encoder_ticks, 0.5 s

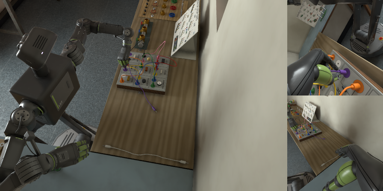R joints 71 74 -24 106 -52 97 -162, 322 -278 378, -31 38 -87, 77 64 1, 96, tips 15 -12 123, 21 106 124, 4 106 125, -13 107 122, -28 104 102. L joints 112 113 -113 104 121 -90 -112, 241 465 89, 23 -5 -97, 18 98 -1, 0, tips 15 -36 125, 16 -58 126, 6 -44 74, -10 -41 66, -22 -39 60. Torso joints 397. Base. Camera 698 -531 1247, -18 56 -81, 94 33 2
2860,2889,1775,3254,1453,3157,200,96,15,-12,123,21,106,124,4,106,125,-13,107,122,-28,104,102,3317,3339,765,3236,3421,1028,769,0,15,-36,125,16,-58,126,6,-44,74,-10,-41,66,-22,-39,60,397,0,0,2048

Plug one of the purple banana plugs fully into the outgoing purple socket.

2860,2889,1774,3255,1452,3156,200,96,15,-12,123,21,106,124,4,106,125,-13,107,122,-28,104,102,3337,3338,740,3228,3409,1027,765,0,17,-55,118,19,-39,118,6,-44,70,-10,-41,61,-20,-39,55,397,0,0,2048
